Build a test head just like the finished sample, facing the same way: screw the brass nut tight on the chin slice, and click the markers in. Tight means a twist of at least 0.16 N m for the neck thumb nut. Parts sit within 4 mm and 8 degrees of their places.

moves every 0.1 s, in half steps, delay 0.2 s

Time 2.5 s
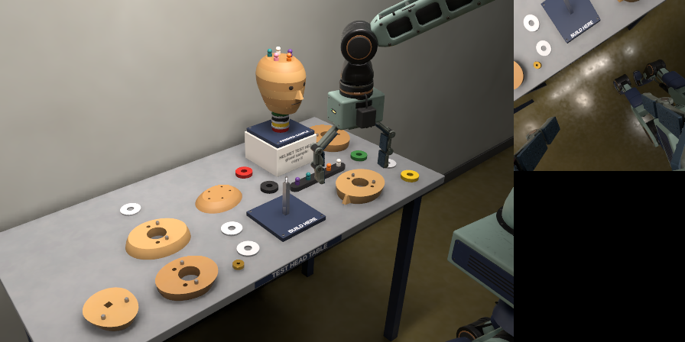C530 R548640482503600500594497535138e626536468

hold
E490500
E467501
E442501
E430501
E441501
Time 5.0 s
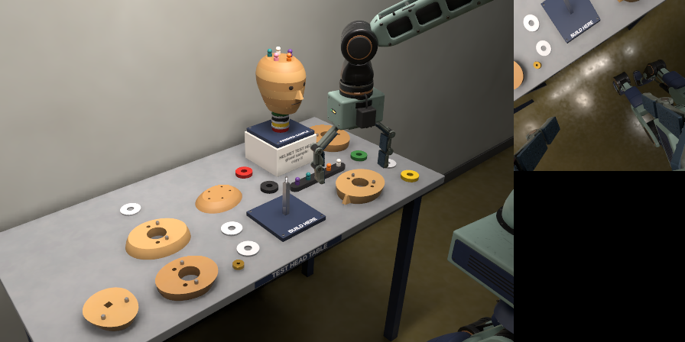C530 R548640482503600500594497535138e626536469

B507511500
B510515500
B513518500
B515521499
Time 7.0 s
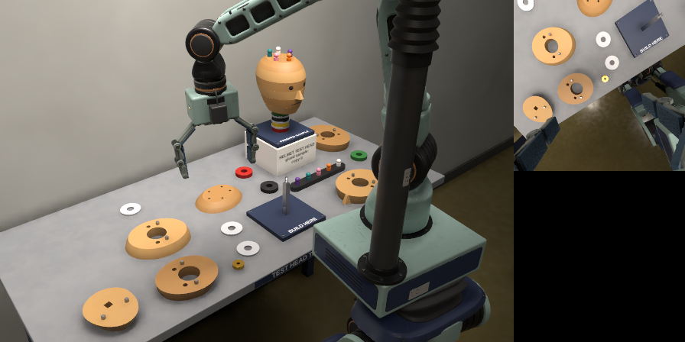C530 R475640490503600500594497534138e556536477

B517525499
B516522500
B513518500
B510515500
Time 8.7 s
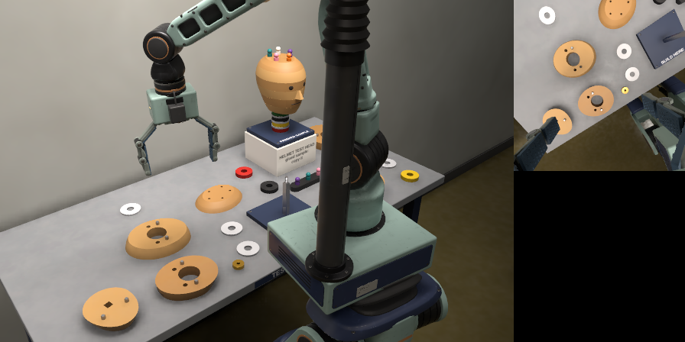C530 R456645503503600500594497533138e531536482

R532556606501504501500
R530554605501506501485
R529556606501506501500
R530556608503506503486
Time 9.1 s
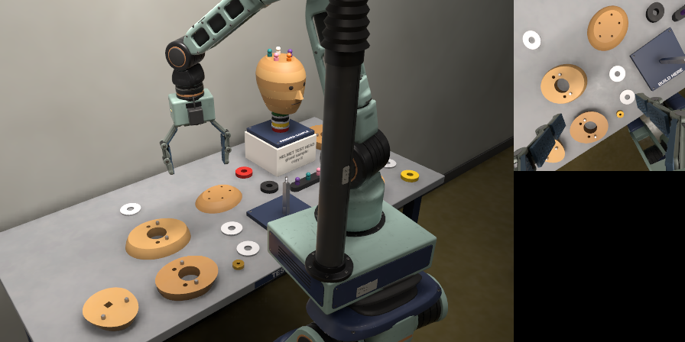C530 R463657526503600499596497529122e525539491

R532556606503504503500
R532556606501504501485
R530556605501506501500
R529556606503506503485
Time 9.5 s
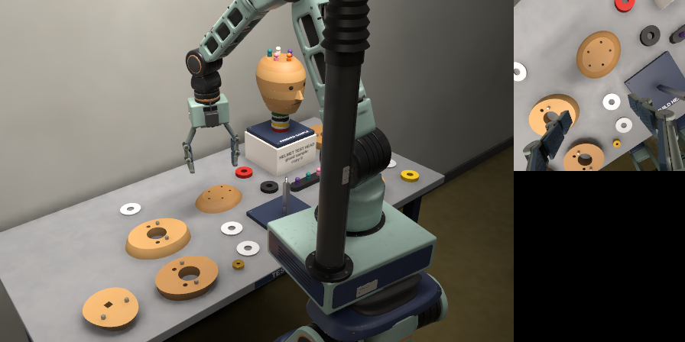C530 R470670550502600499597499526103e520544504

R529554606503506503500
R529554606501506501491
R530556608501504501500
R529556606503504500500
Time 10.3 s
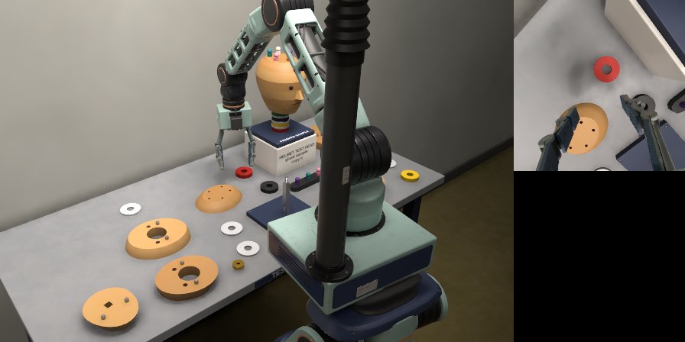C530 R484695596501600499598499518078e516569537

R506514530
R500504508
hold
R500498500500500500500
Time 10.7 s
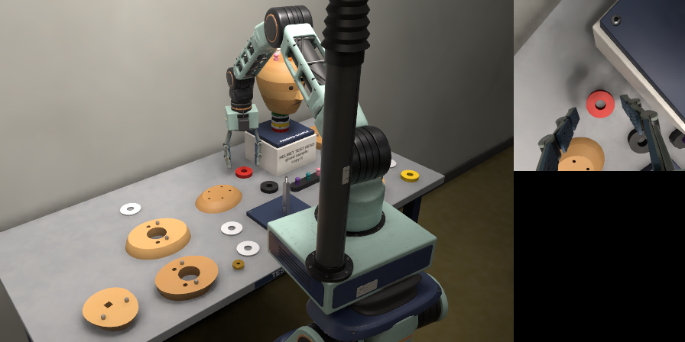C530 R488702609500600500599500516078e518579546

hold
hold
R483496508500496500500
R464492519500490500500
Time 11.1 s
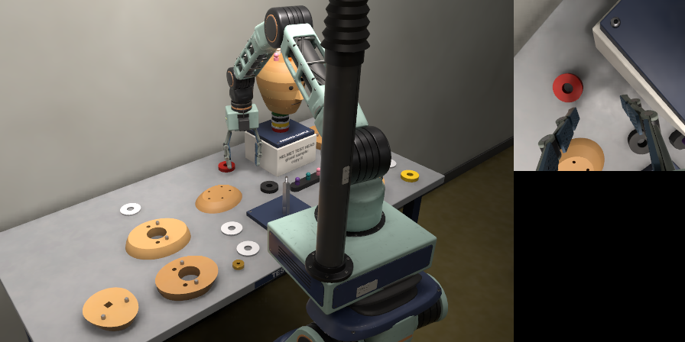C530 R488702610500600500599500516078e518579546

R449496527500484500500
R445502534500480500500
R452508533500482500500
R468510527501488501500
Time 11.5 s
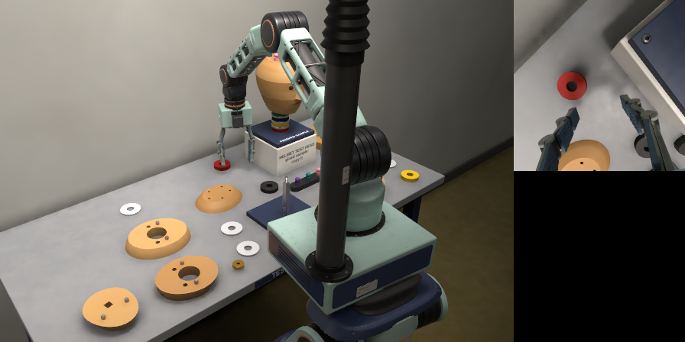C530 R481701613500600500597500523078e515583547

R487506515501494501500
R497500506
hold
hold
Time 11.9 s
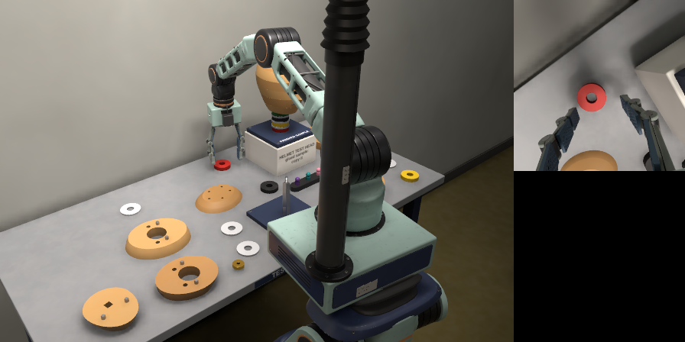C530 R474702619500600500595500532078e512592550

R485498511
R472496517
R478498512
R493498504
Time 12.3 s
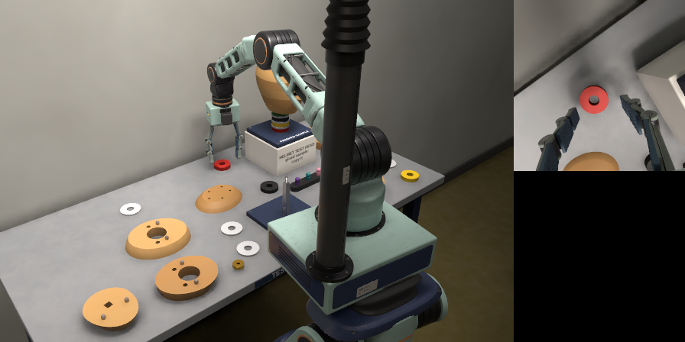C530 R472701620500600500595500532078e511594550

hold
hold
R500514500
R500528500
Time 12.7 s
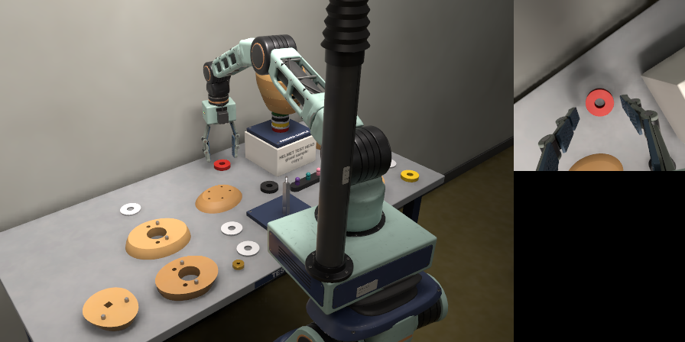C530 R470701621500600500595500532078e510597551

R500532500
R500528500
R500516500
hold
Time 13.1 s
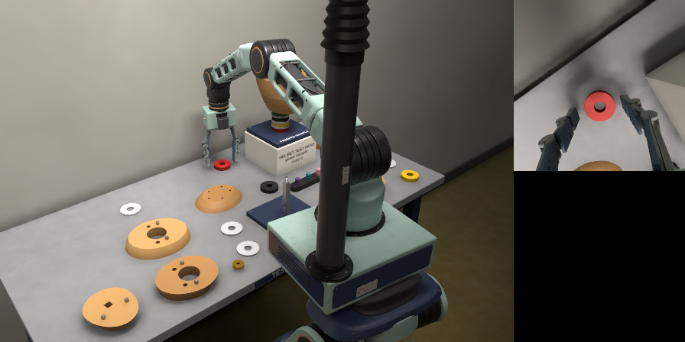C530 R470707621500600500595500532078e509599551

hold
R500500500500500500468
hold
hold
hold
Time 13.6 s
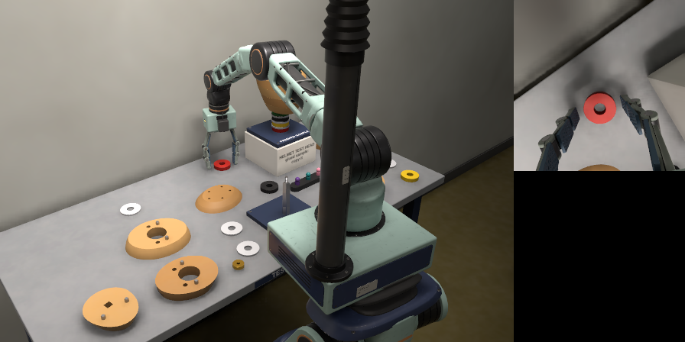C530 R470708621500600500595500532078e509601552

hold
hold
hold
hold
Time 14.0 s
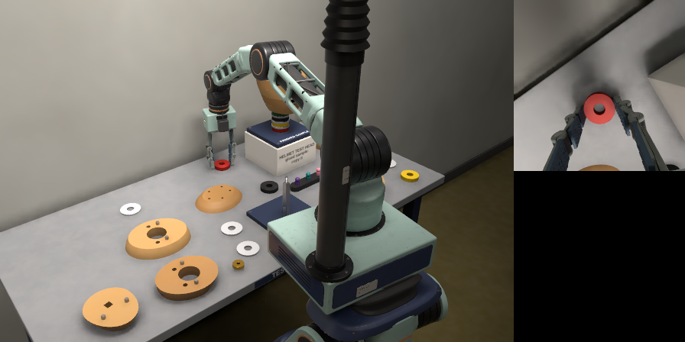C530 R470708621500600500595500532052e509601552

hold
R500500500500500500493
R500500500500500500504
hold
hold
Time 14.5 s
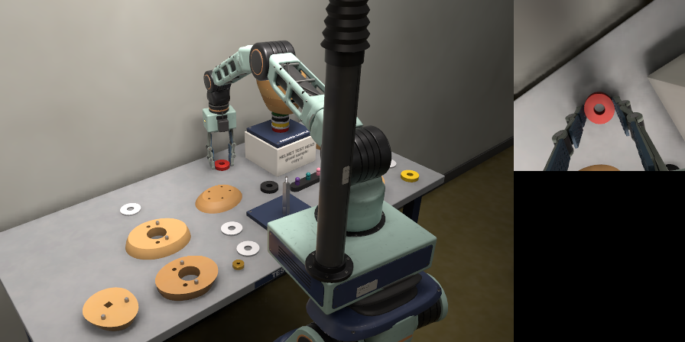C530 R470708621500600500595500532051e509601552

hold
hold
R504478496
R509454486
R523438463
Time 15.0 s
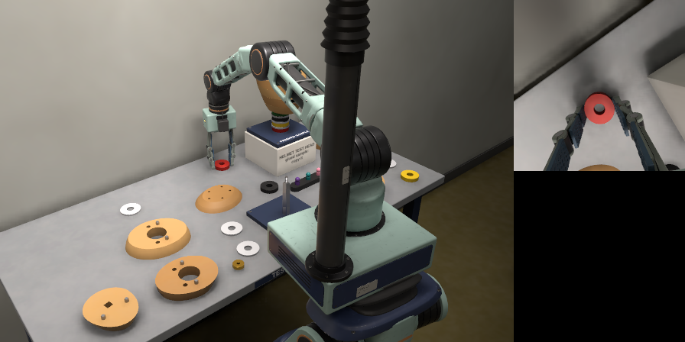C530 R470708621500600500595500532050e509601552

R538436438
R549436423
R555438415
R557442414
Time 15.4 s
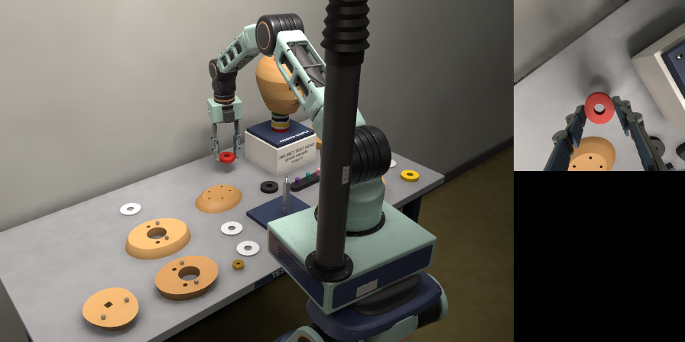C530 R476695612499600501595500532050e513583546

R557442411
R558444409
R558446409
R558450409
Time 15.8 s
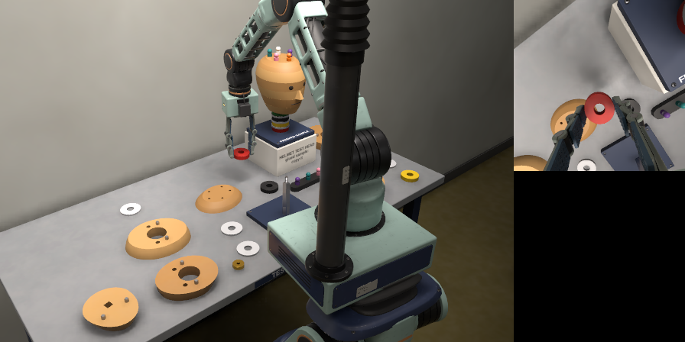C530 R488682592499600501595500533050e522561532

R560452408
R558460407
R560470405
R561488404
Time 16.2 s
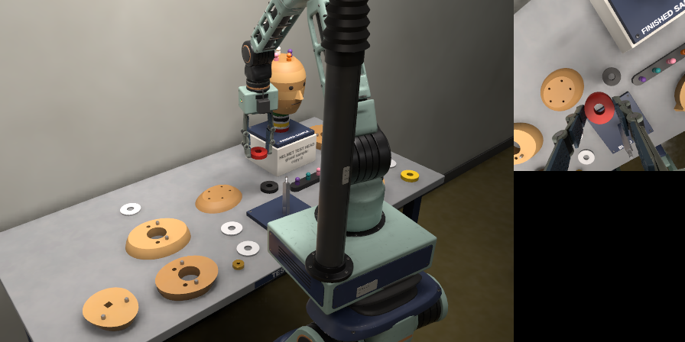C530 R501671572499600501595500533050e531545514

R558506409
R546522429
R531528453
R515520478
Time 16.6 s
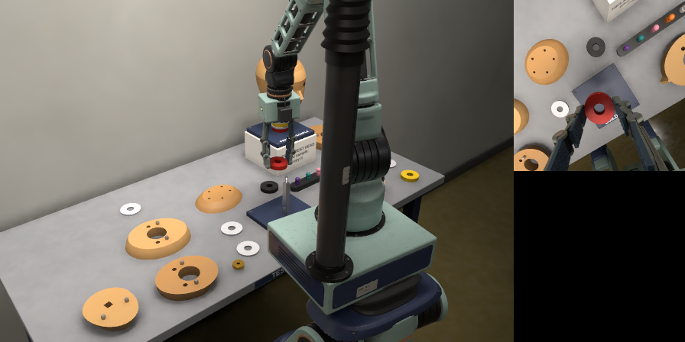C530 R515670551499600501595501532050e540537494

hold
R501500499
hold
R500502500
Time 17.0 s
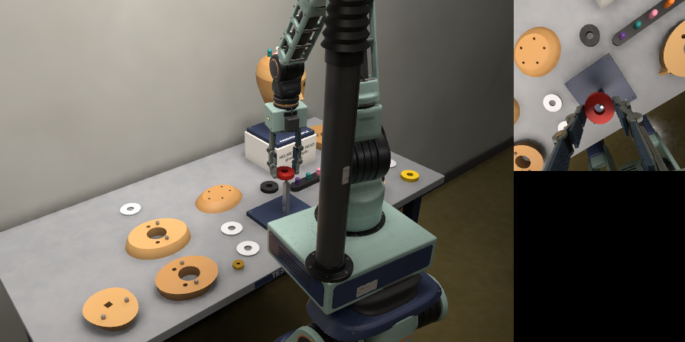C530 R517673548500600500595500532050e540537494

R503512497
R507522496
R506528497
R503534497
